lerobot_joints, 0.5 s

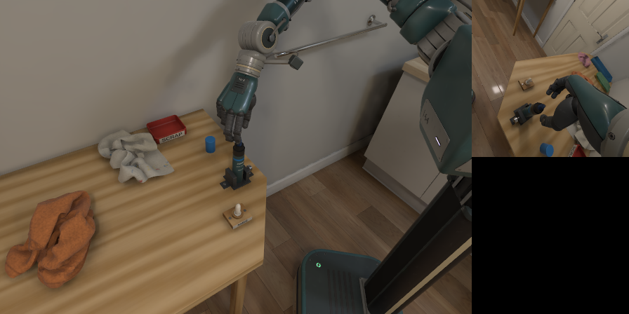R joints 119 42 -132 110 -56 29 150, 492 -49 985, 0 0 -100, 30 95 0, 46, tips 15 16 124, 24 77 125, 7 77 125, -10 41 66, -21 39 59. Torso joints 704. Base. Camera 435 525 1469, 8 -70 -71, -99 -15 4
{"j1.pos": 118.7, "j2.pos": 41.9, "j3.pos": -131.7, "j4.pos": 109.7, "j5.pos": -56.2, "j6.pos": 29.0, "j7.pos": 149.8, "grip.pos": 48, "thumb_x.pos": 14.7, "thumb_y.pos": 16.1, "thumb_z.pos": 124.0, "index_x.pos": 24.1, "index_y.pos": 77.3, "index_z.pos": 125.1, "middle_x.pos": 6.8, "middle_y.pos": 76.8, "middle_z.pos": 125.0, "ring_x.pos": -10.1, "ring_y.pos": 40.7, "ring_z.pos": 65.5, "little_x.pos": -21.2, "little_y.pos": 39.3, "little_z.pos": 59.2, "t1.pos": 703.5, "forward.pos": 0.0, "left.pos": 0.0, "turn_left.pos": 0.0}

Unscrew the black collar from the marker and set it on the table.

{"j1.pos": 117.0, "j2.pos": 41.5, "j3.pos": -132.5, "j4.pos": 109.6, "j5.pos": -57.2, "j6.pos": 27.2, "j7.pos": 149.4, "grip.pos": 48, "thumb_x.pos": 14.6, "thumb_y.pos": 16.1, "thumb_z.pos": 124.0, "index_x.pos": 24.1, "index_y.pos": 77.3, "index_z.pos": 125.1, "middle_x.pos": 6.8, "middle_y.pos": 76.7, "middle_z.pos": 124.9, "ring_x.pos": -10.1, "ring_y.pos": 40.7, "ring_z.pos": 65.6, "little_x.pos": -20.9, "little_y.pos": 39.3, "little_z.pos": 59.1, "t1.pos": 703.5, "forward.pos": 0.0, "left.pos": 0.1, "turn_left.pos": 0.0}
